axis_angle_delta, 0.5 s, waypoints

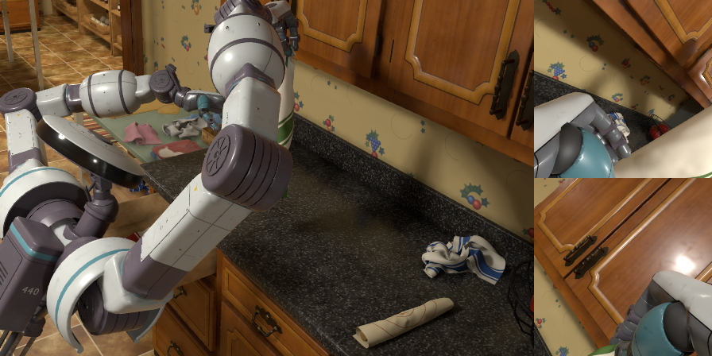R 663 -26 1519, 60 6 -80, 70 43 56, 0, tips 21 49 154, 31 61 155, 8 64 155. L 636 197 1228, -23 -92 -32, -97 24 0, 30, tips 21 -33 153, 30 -83 155, 6 -84 155. Base. Camera -305 -1171 1957, 55 68 -47, 79 -60 6

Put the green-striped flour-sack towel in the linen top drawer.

right position: 0.0 0.0 0.0; rotation: -0.89 0.04 -0.45 0.1; thumb: 0.4 3.7 -1.7; index: -0.3 -2.3 -1.1; middle: -0.2 -1.3 -0.7
left position: -0.6 1.7 -2.9; rotation: -0.82 0.41 -0.41 2.4; gripper: 3.0; thumb: 0.0 0.0 0.0; index: 0.0 0.0 0.0; middle: 0.0 0.0 0.0
base: 0.0 0.0 0.0
